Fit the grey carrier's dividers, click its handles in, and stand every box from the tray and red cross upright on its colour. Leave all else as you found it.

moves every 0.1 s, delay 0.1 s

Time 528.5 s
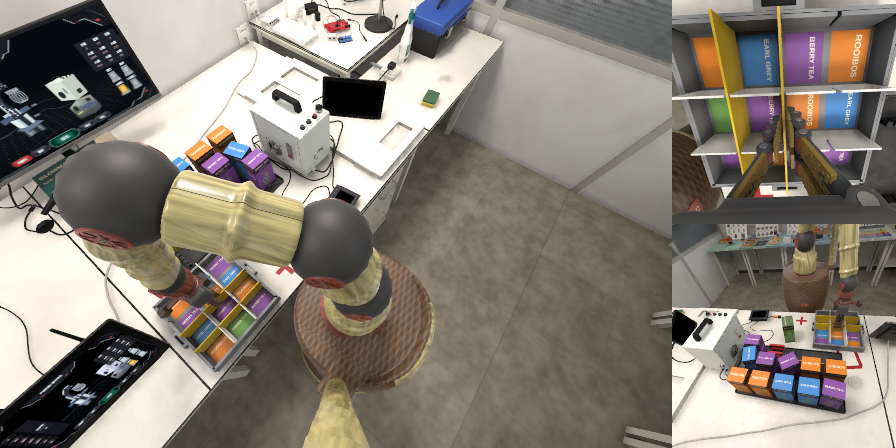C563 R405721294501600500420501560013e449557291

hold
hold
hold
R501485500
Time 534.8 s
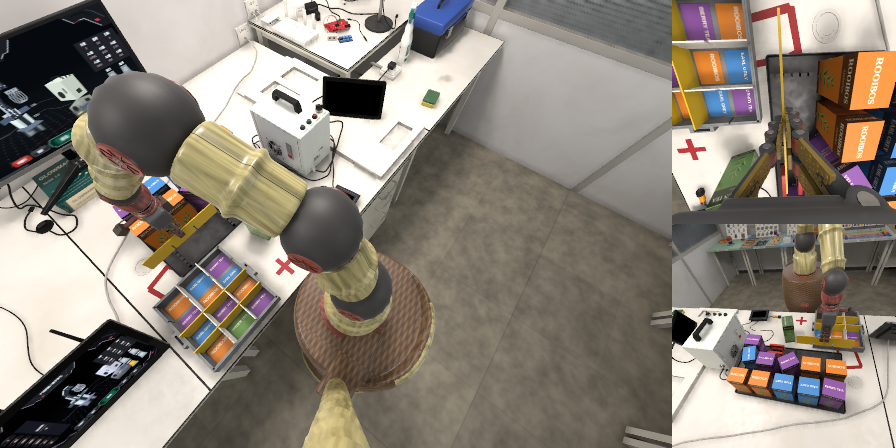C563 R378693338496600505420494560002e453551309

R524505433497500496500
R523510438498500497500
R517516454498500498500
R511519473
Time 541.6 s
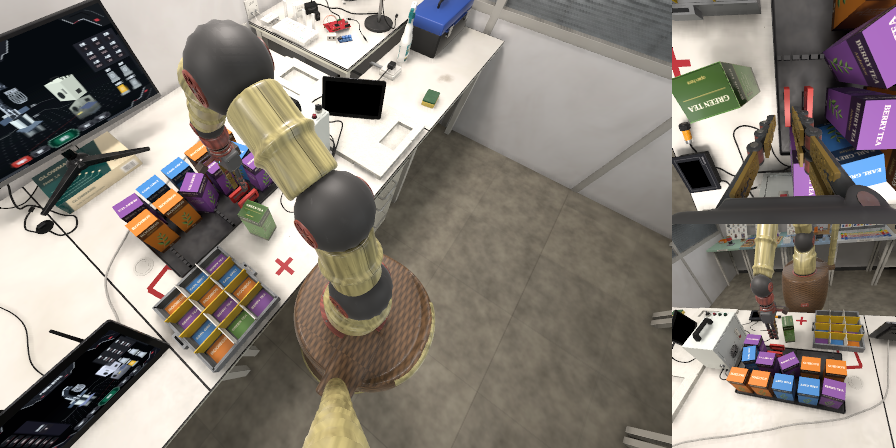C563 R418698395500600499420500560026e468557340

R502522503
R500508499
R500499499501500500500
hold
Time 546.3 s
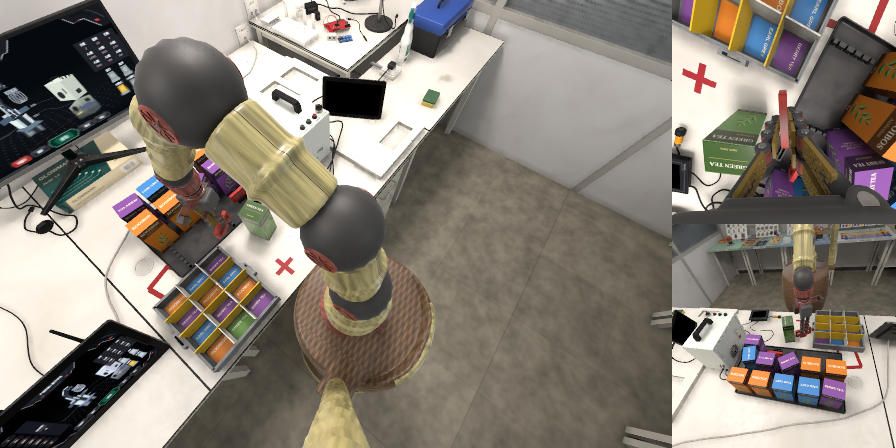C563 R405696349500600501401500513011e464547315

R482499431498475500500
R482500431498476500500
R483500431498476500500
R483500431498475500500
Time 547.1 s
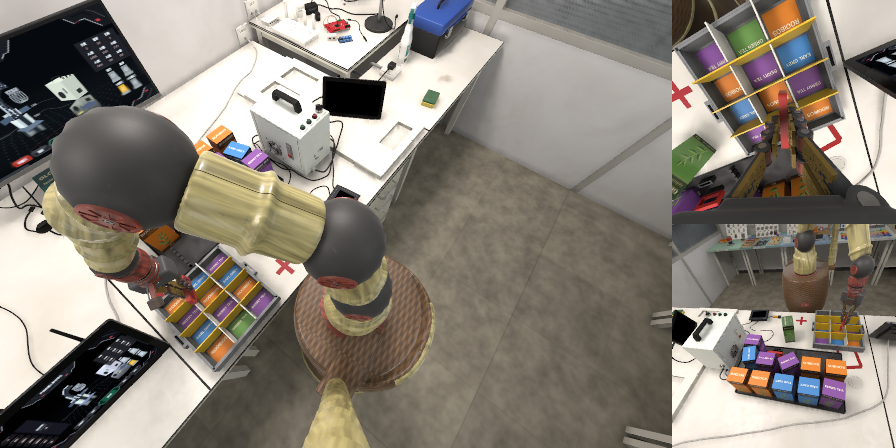C563 R390696295501600502417502444011e457547290

R485504442498476501500
R485508441
R489514455
R493517473
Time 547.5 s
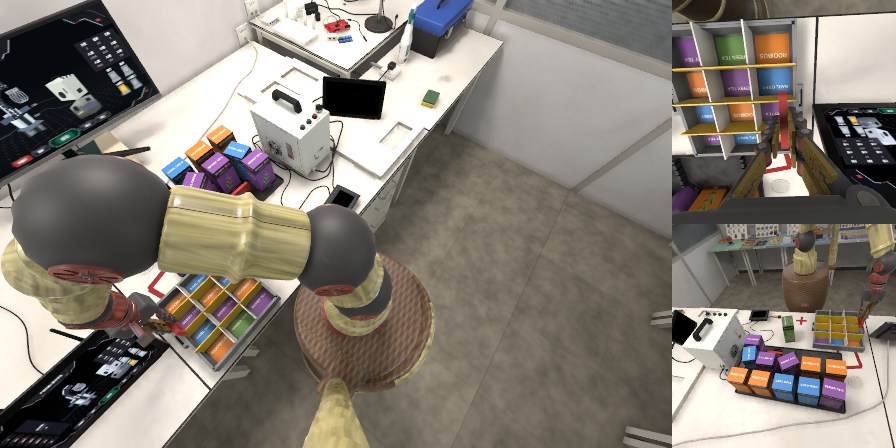C563 R384699272501600501440501420011e452550279

R498512489
R500503497
hold
hold
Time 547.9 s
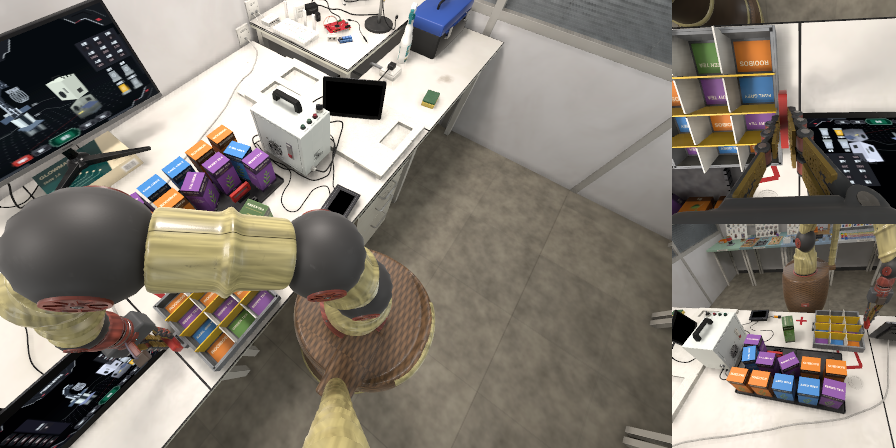C563 R383704265500600500440500420011e449554276

R501499500
hold
R501499501
hold
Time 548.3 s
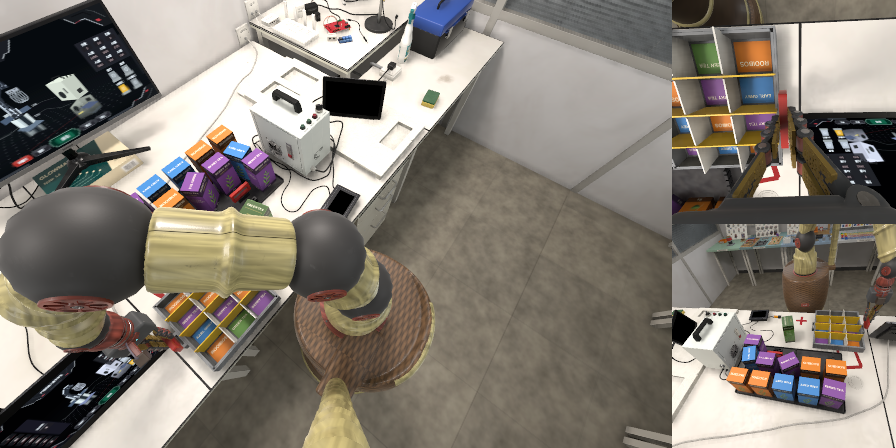C563 R382704265500600500440500420011e449554276

hold
hold
R501499501
R501501501
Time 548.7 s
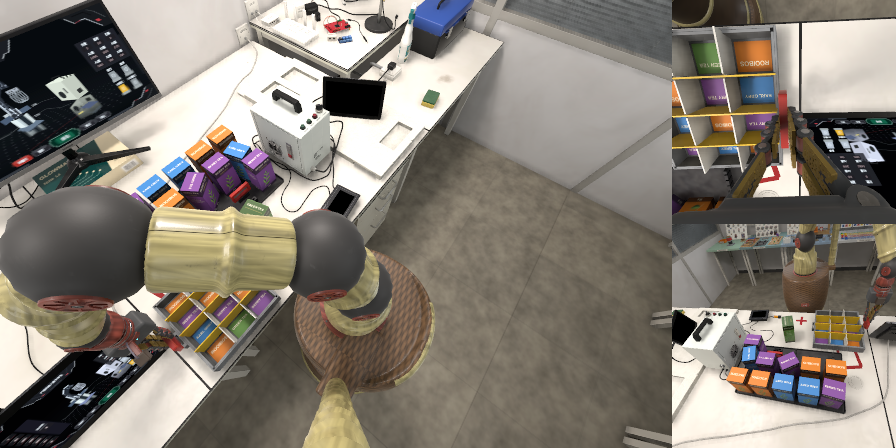C563 R382704265500600500440500420011e449554276

R502503502
R502504502
R502504501
R501504500
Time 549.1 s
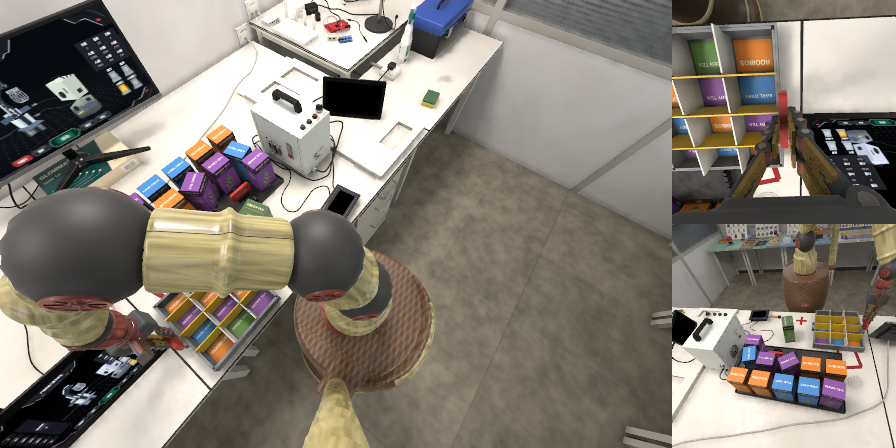C563 R382706266501600500440500420011e448555276

R501503500
R501502500
R501501499
R500500498
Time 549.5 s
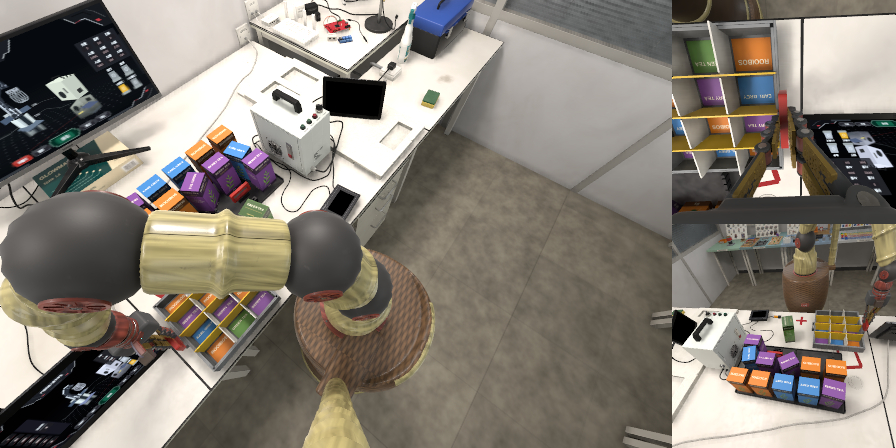C563 R382708265501600500440500420011e447556276

hold
R501499500
R502499501
R502499502
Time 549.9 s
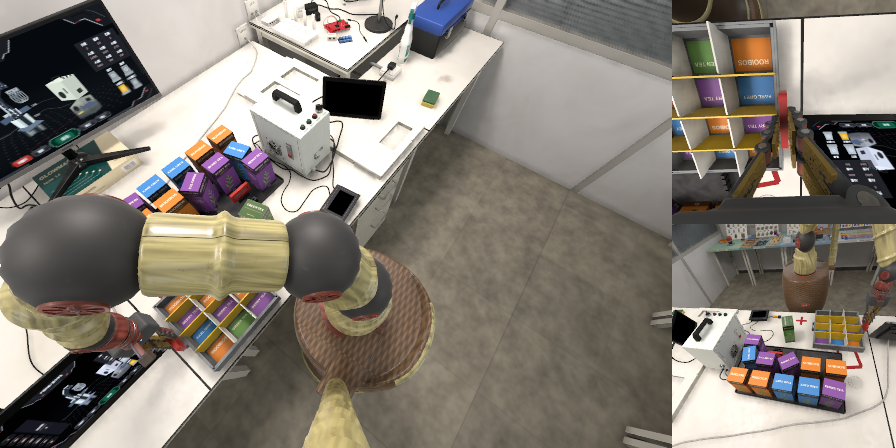C563 R382708265501600500440501420011e446556275

R502499502
R502500501
R501502500
R501503500
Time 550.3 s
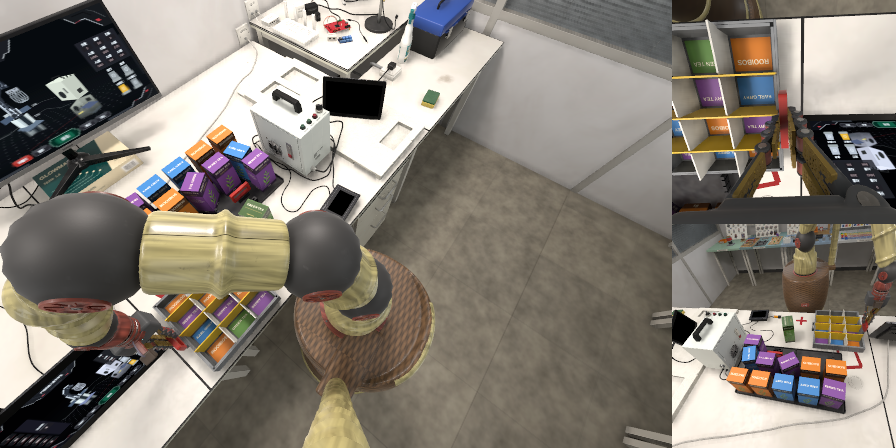C563 R382709266500600499440500420011e446557276

R501504500
R501503500
R501503500
R501504500
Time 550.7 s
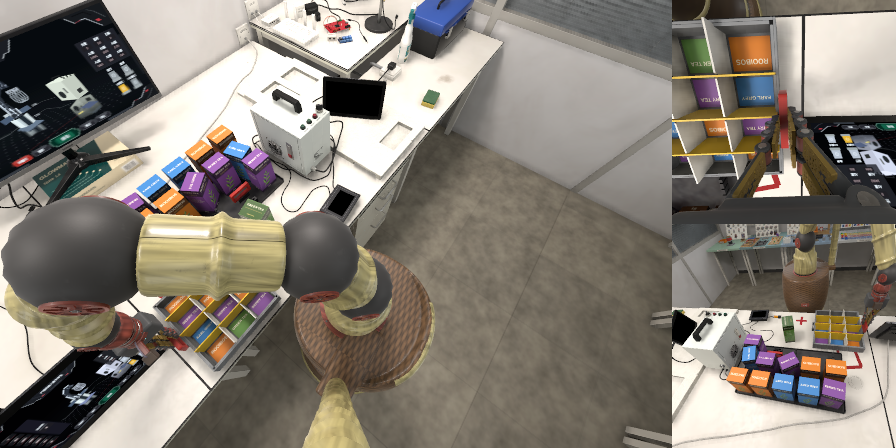C563 R382711265501600500440500420011e445558276

R501505500
R501504500
R501506500
R502508500
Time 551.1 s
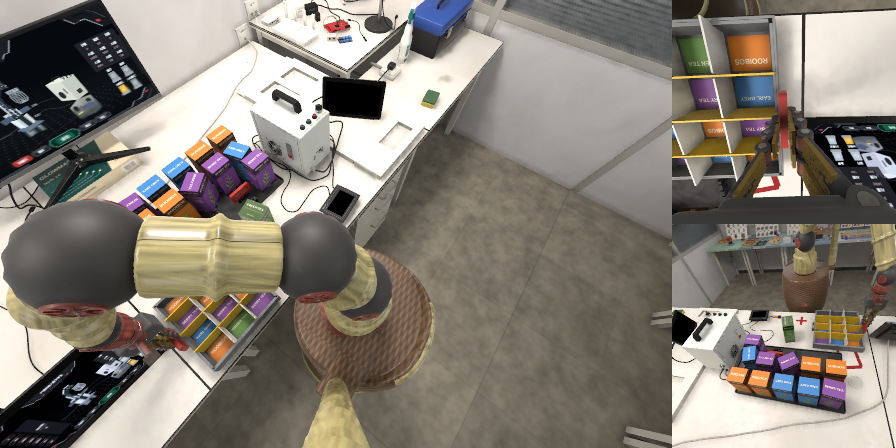C563 R382712265500600500440500420011e443559275

hold
R501507501500500500500
hold
hold
R501499500
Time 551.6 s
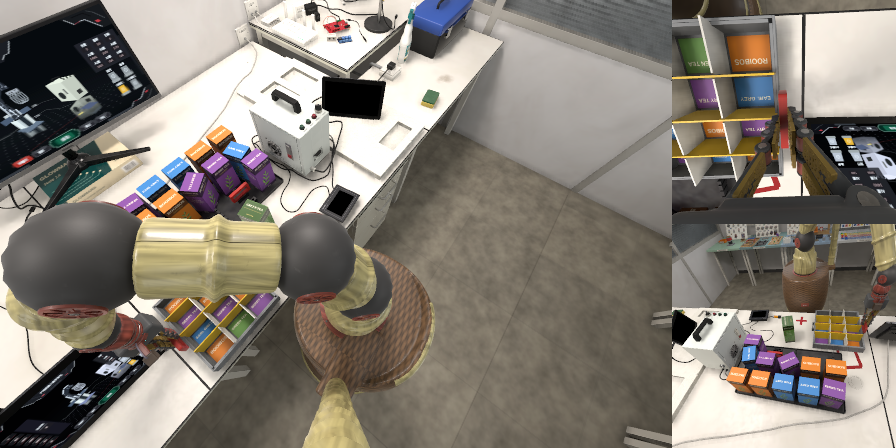C563 R381712265500600500440500420011e442559275

hold
hold
hold
R502497500
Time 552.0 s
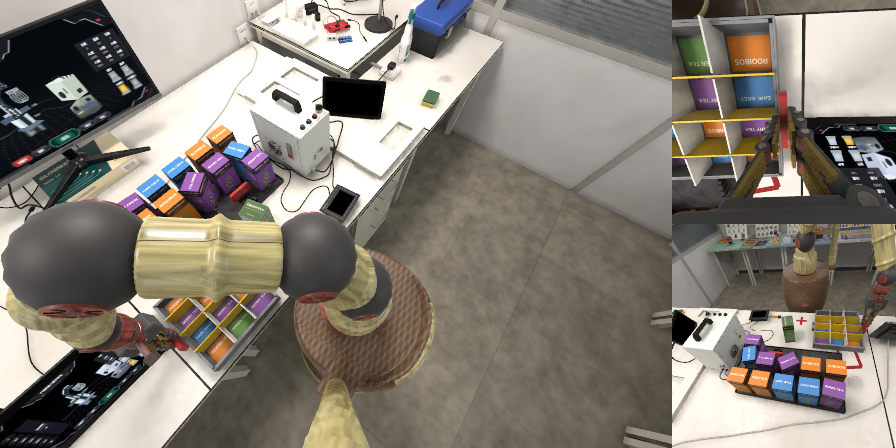C563 R382712265501600500440500420011e444559275

hold
hold
hold
R502498500
hold
hold
hold
R502498500500500500511
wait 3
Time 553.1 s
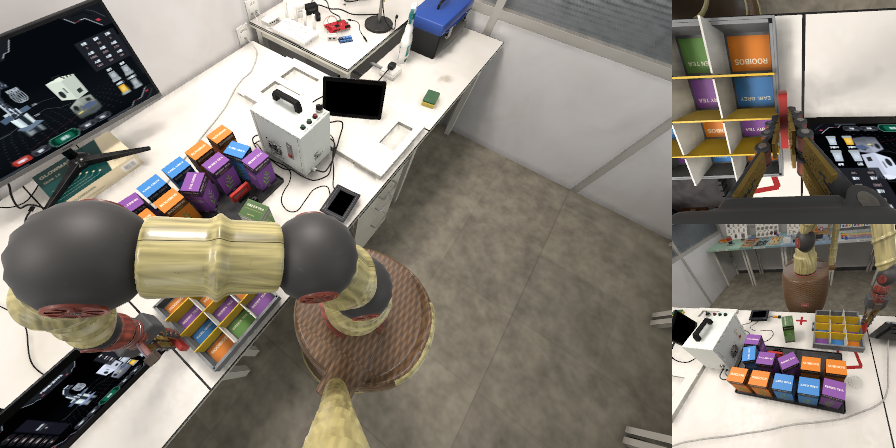C563 R383712265500600500440500420011e445559275

hold
hold
hold
hold
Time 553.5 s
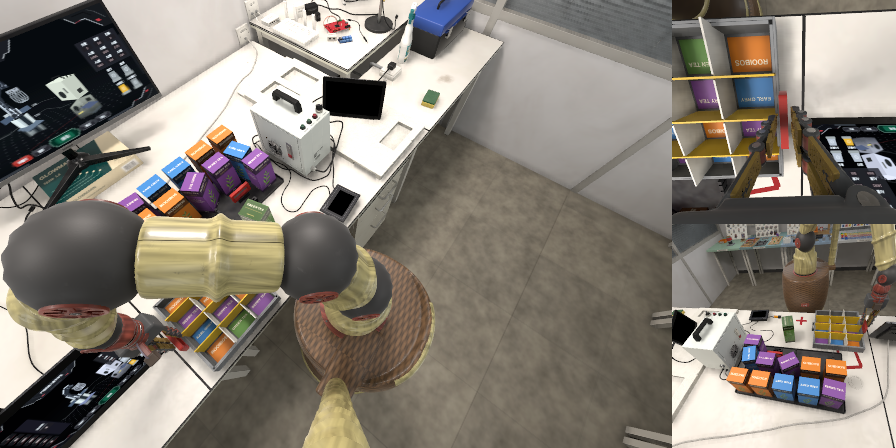C563 R383712265501600500440500420022e444559275

hold
hold
R502497501
hold
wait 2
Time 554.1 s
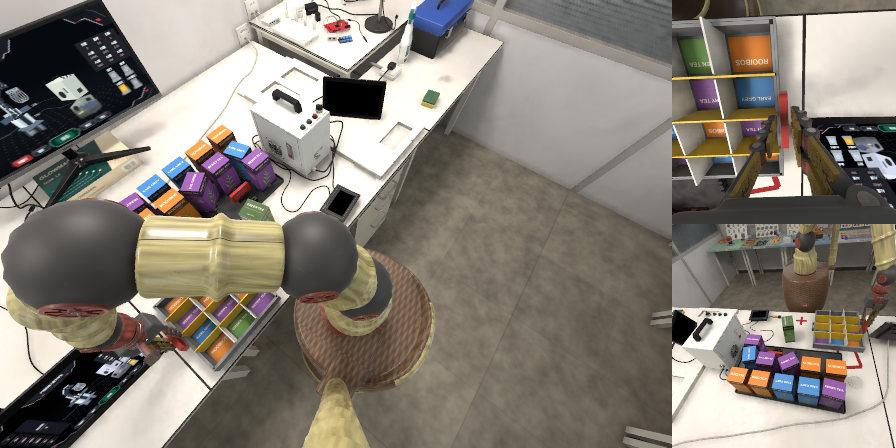C563 R383712265500600500440500420022e445558275

R502485502500500500504
R503472508
R505468527
R510476548500498500500
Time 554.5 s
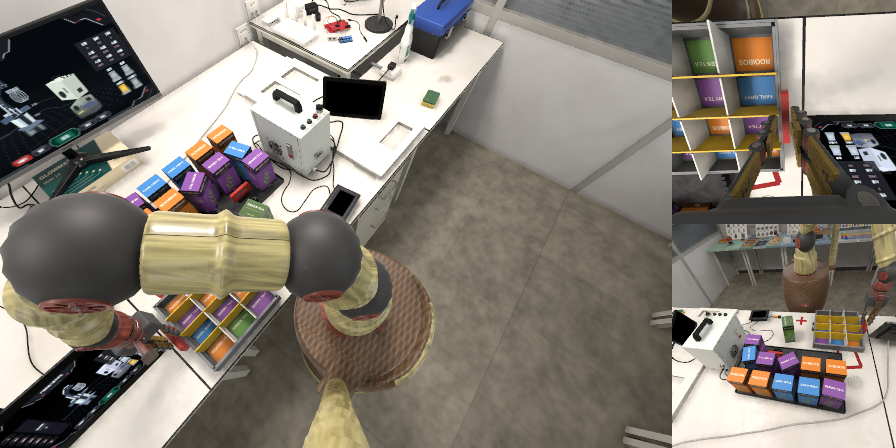C563 R383707267500600500440500420022e448555277

R510485559500487500500
R510491559500475500500
R511495560501469500500
R512496563502469500500
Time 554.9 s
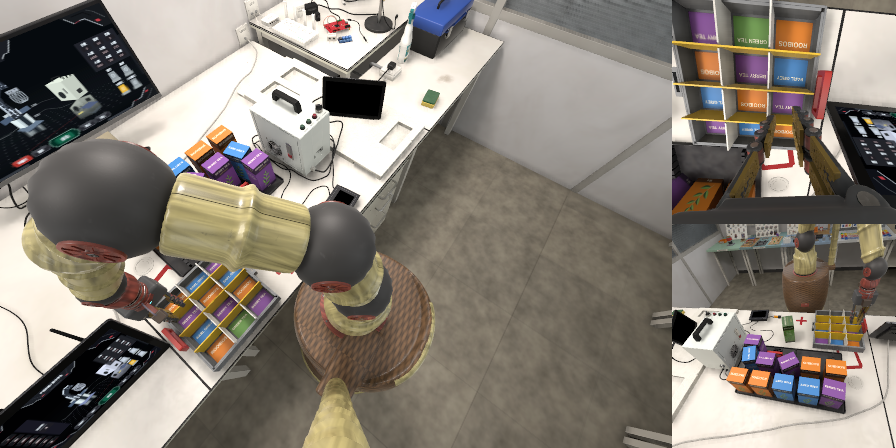C563 R386700287500600499454499411026e453550287

R513496565502472500500
R513497566501475500500
R512497567501476500500
R512497567502477500500
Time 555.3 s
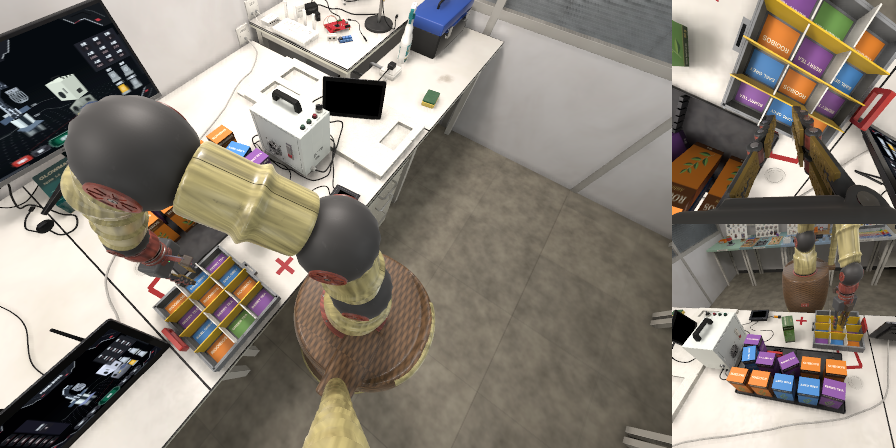C563 R390699313500600499492499400026e456549299

R512497566502477500500
R512497565502477500500
R512497566501477500500
R511496567501477500500
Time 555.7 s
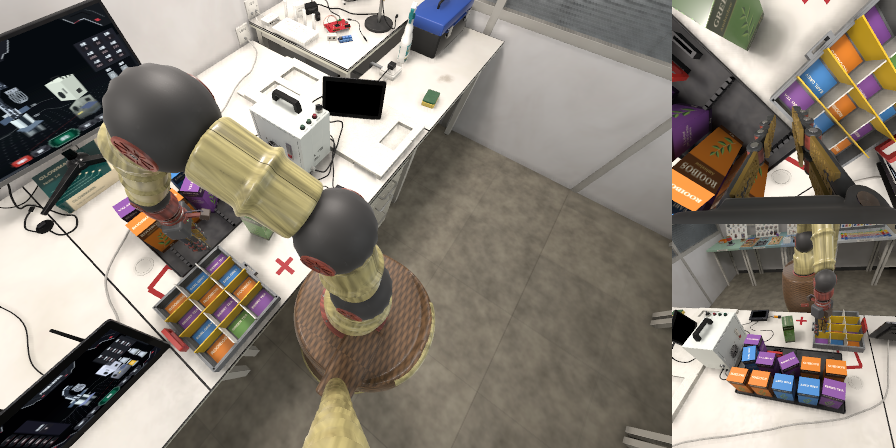C563 R395699339500600499524499403026e458550312

R513497567502475500500
R512497565502472500500
R512498562502467500500
R510499559501466500500
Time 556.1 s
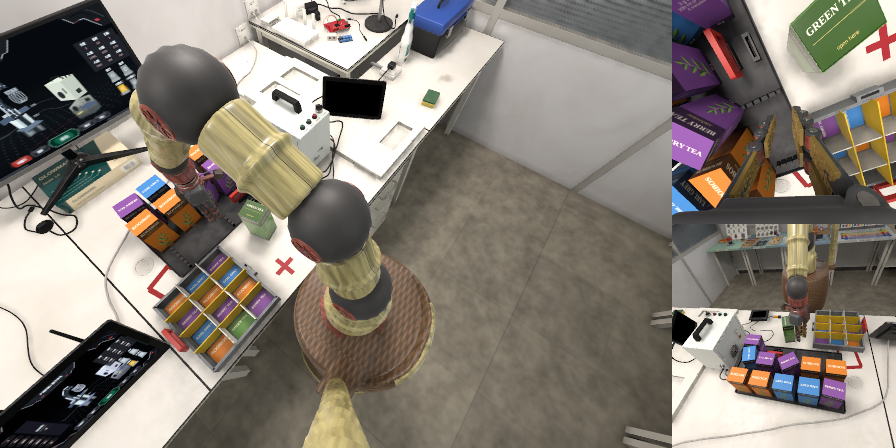C563 R399698365500600499556499417026e460553324

R511503559501477500500
R510508558
R508516543
R505522523
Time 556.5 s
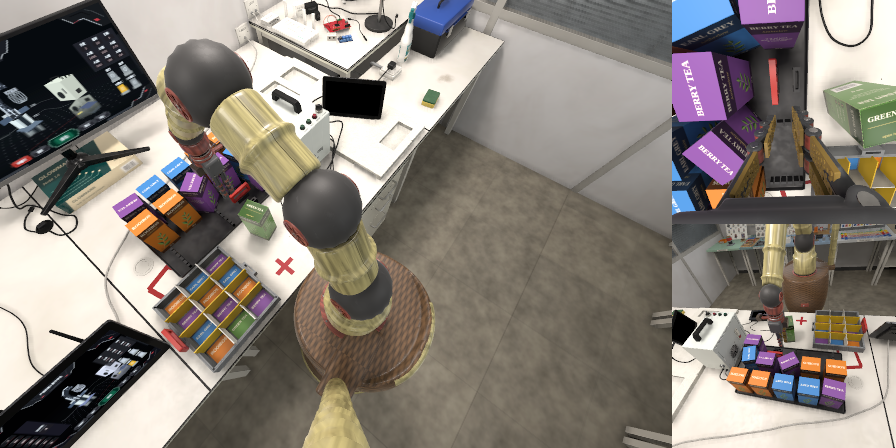C563 R403700392500600498580499439026e460562340

R502516507
hold
hold
hold
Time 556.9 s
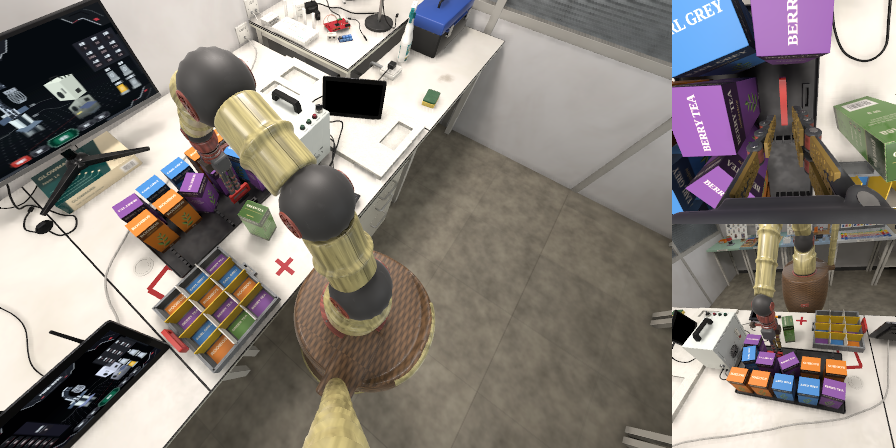C563 R404706395500600499579500439026e459564342

hold
hold
R500500499
R499499498
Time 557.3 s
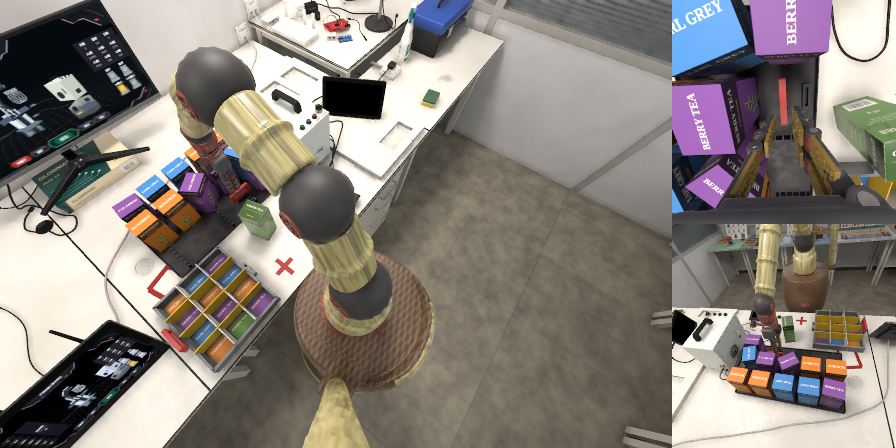C563 R404706395500600499579500439026e459564342

R500499498
hold
hold
R506509507
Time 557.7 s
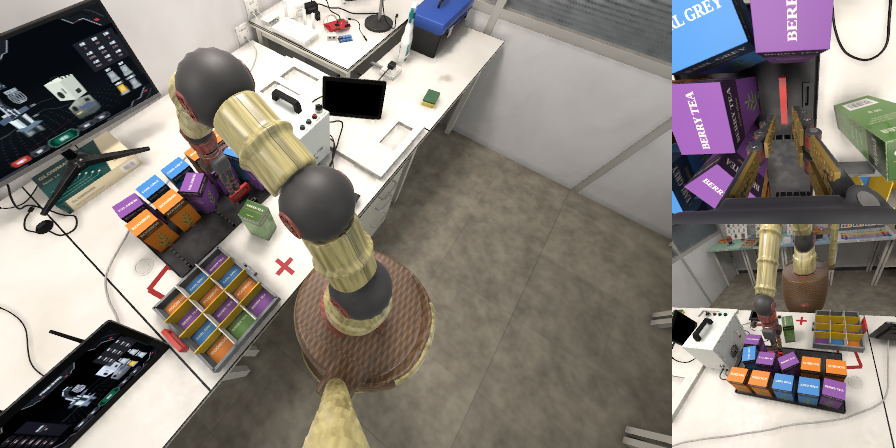C563 R403706395500600500579500439026e459565342

R510520513
R510528512
R505525506
R503515500
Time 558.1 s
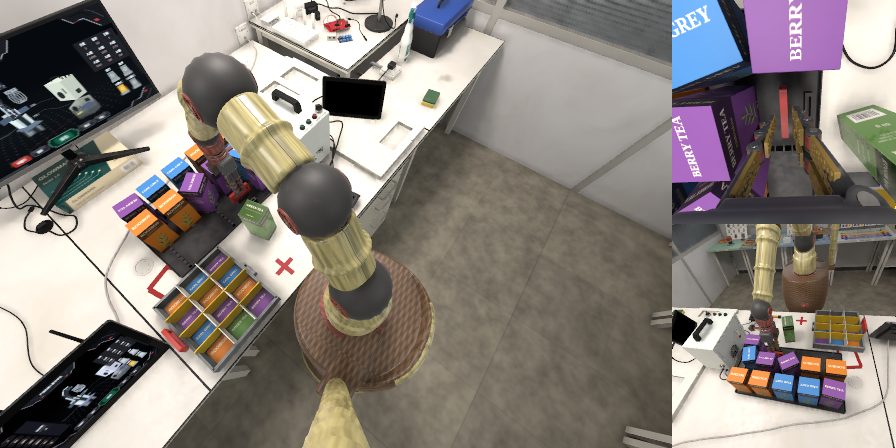C563 R406713399500600499579500439026e458569346

R501504499
hold
hold
hold
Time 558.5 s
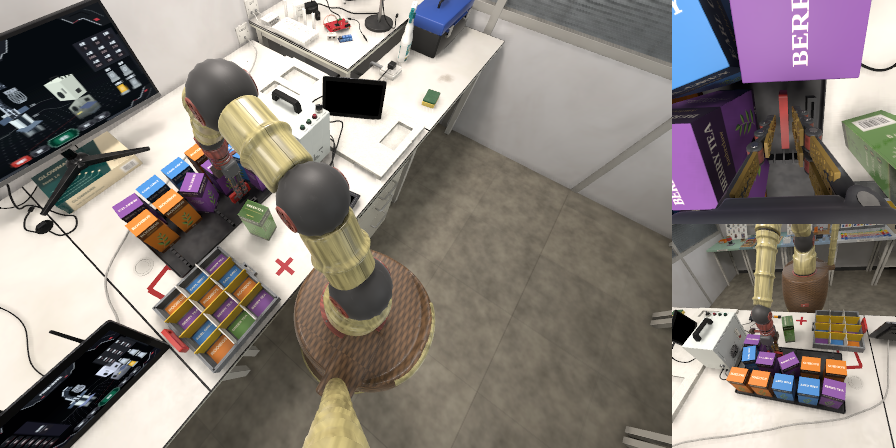C563 R407717399500600499579500439026e457572347

hold
R501499499500499500474
R501498499
hold
hold
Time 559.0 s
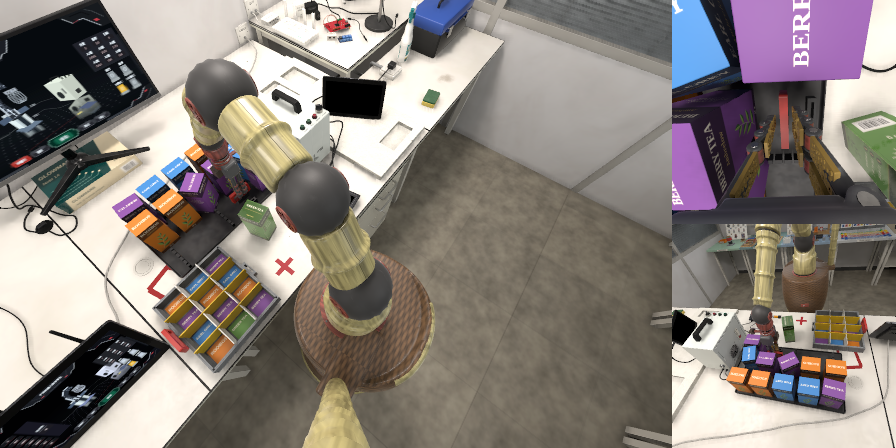C563 R407718399500600499580500440026e457572347

hold
hold
hold
hold
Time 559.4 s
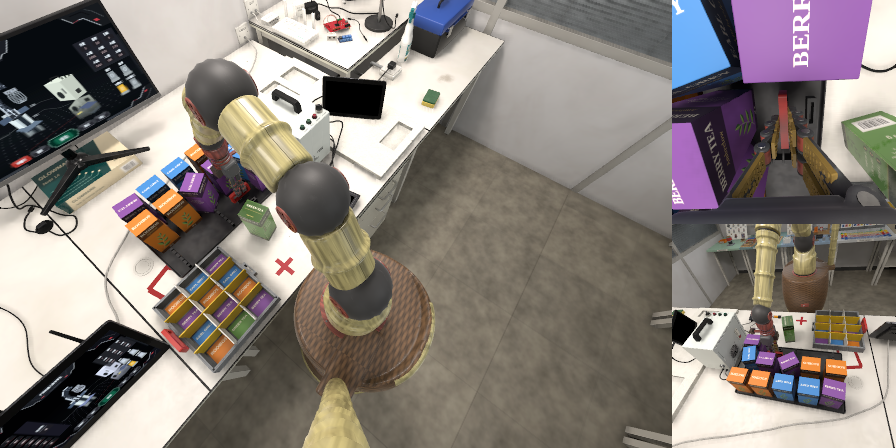C563 R407717399500600499580500440012e457572347

hold
hold
hold
hold
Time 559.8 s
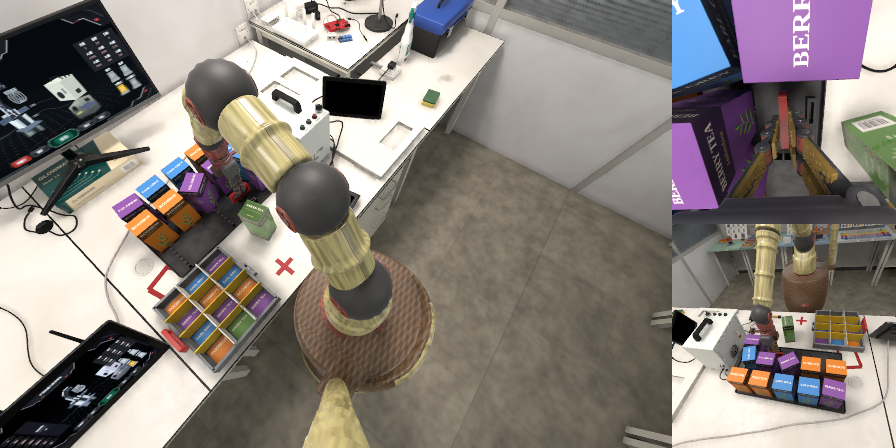C563 R407717399500600499580500440011e457572347

hold
hold
hold
R501498498
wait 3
R501483499
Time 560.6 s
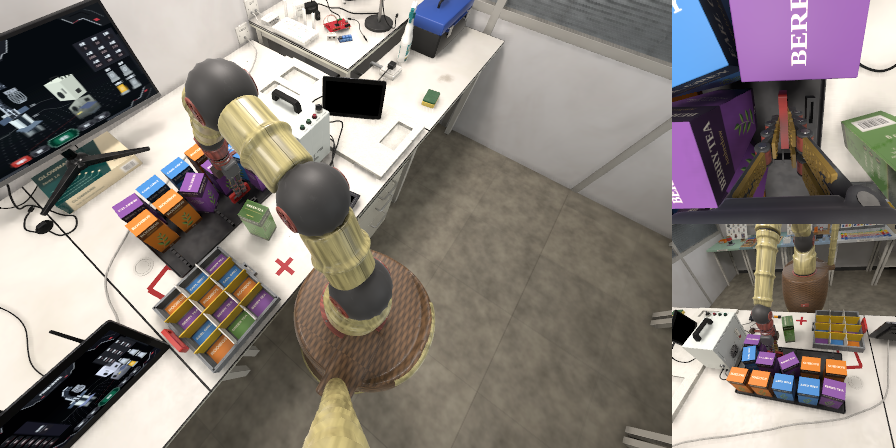C563 R407717399500600500580500440011e457572347

R501466499
R502447496
R503439490
R504435481
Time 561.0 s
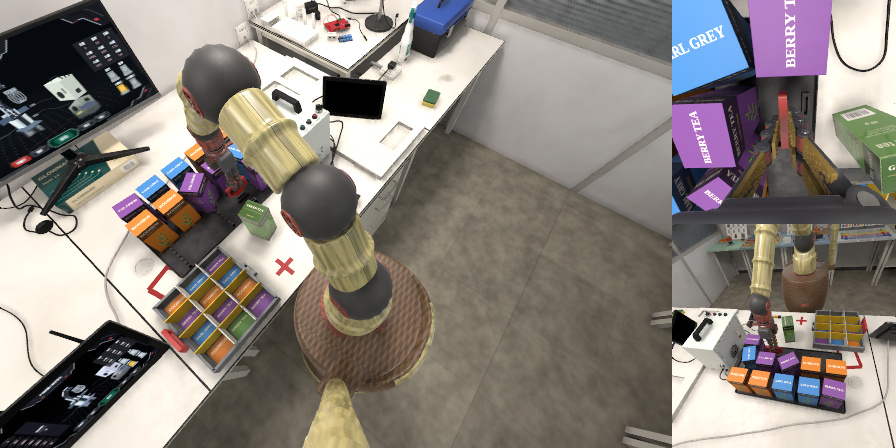C563 R407700398499600500580501440011e463560340

R507439472500502499500
R509450463500507499500
R510462458499515499500
R510476458498526500500
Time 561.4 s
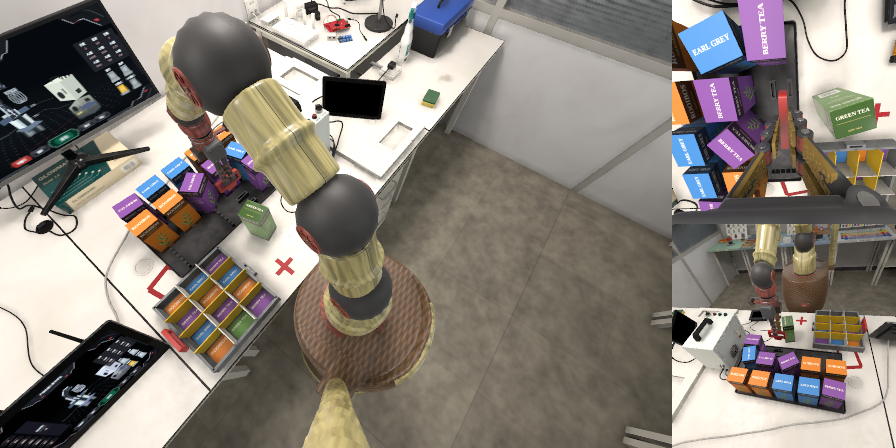C563 R410681387499600501576501435011e470549330

R509484460498535500500
R511491458498540500500
R512494454499541500500
R514497446499540500500
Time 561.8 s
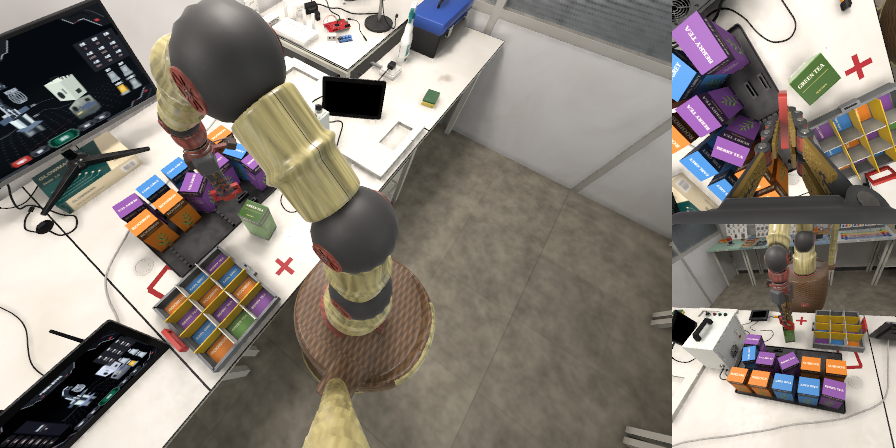C563 R414675370499600500536501407011e476540319

R515497442499540500500
R514499447499540500500
R512501456499541500500
R510504463498541500500
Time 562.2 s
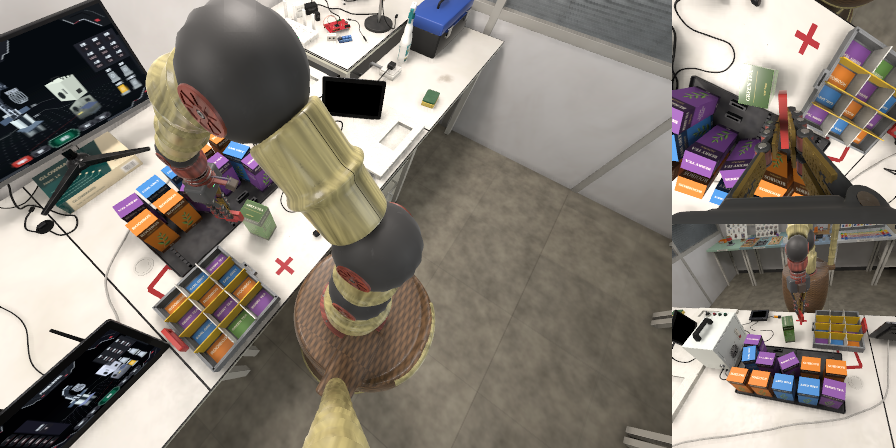C563 R420675347500600502473502404011e485534305

R509508466498538501500
R511519460499525501500
R513532454
R512545460499502500500
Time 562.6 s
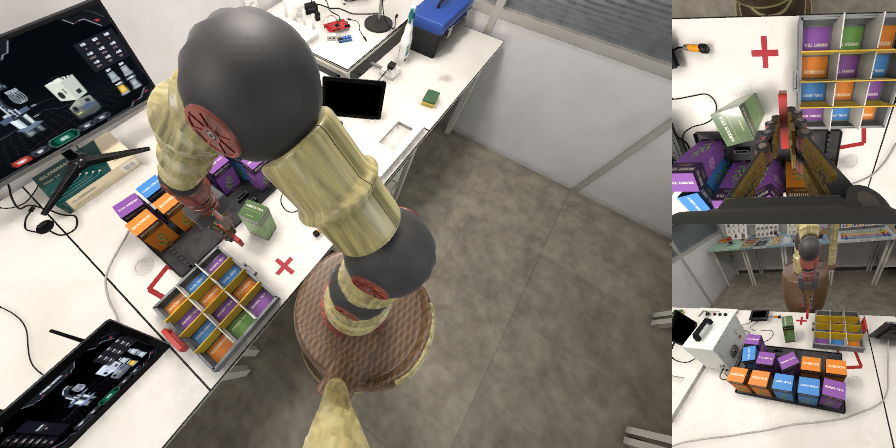C563 R423681333500600501440501420011e486534301

R508552472
R504548487
R502536496
R502518500
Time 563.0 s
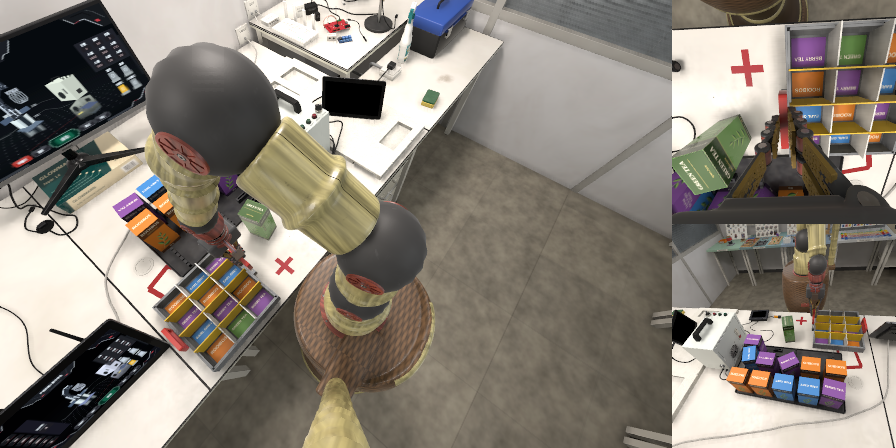C563 R426702324500600500440501420011e475542303

hold
hold
hold
hold
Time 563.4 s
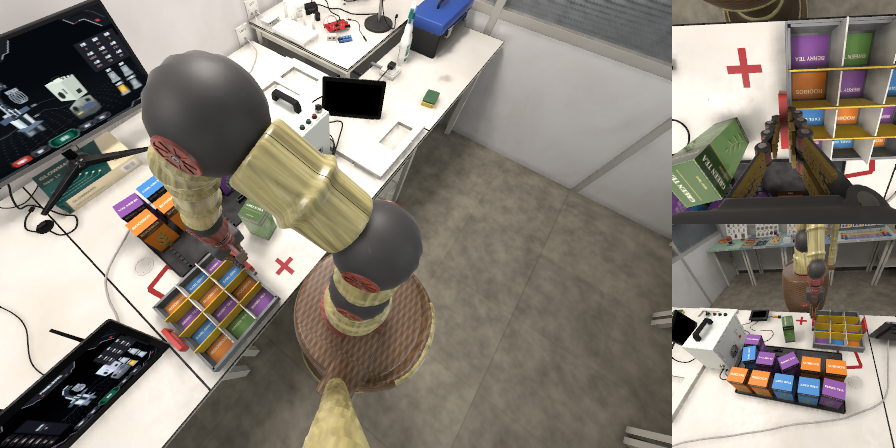C563 R426703323500600500440500420011e473543303

hold
R501499501
R501499502
hold
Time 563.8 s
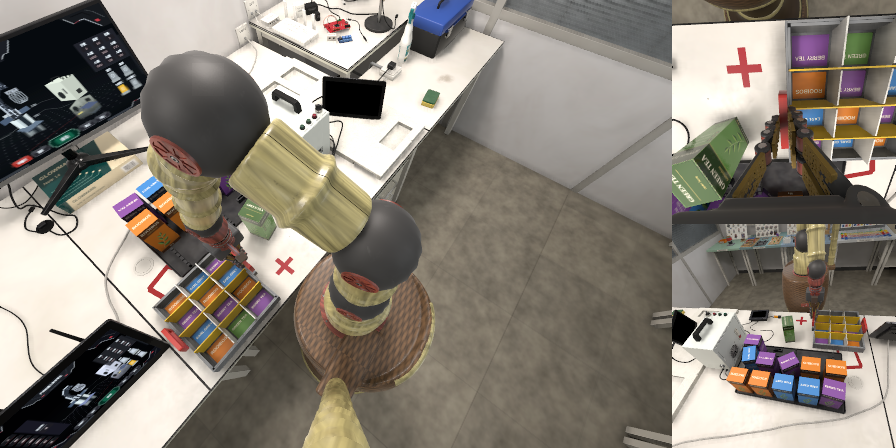C563 R426704324500600500440500420011e473543303

hold
hold
R502500500
R502502499
R503504499
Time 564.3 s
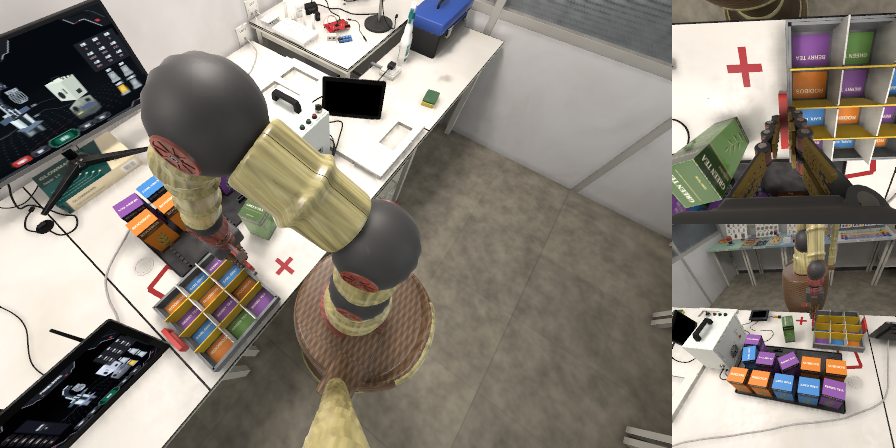C563 R426704324500600500440500420011e473543304

R503504499
R502504499
R502504499
R501504500
